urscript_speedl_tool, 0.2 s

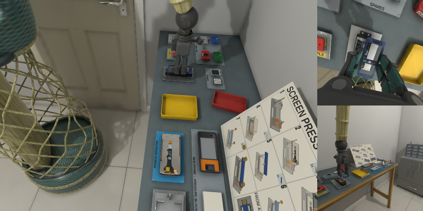R 116 601 738, 0 100 0, -6 0 -100, 47. Base. Camera 680, 2 77 64, 100 -3 0

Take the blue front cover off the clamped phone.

speedl(in_tool([0.001, 0.187, 0.035, 0.00, 0.00, 0.00]), a=5)
rq_move(169)
set_base([0.000, 0.000, 0.00])
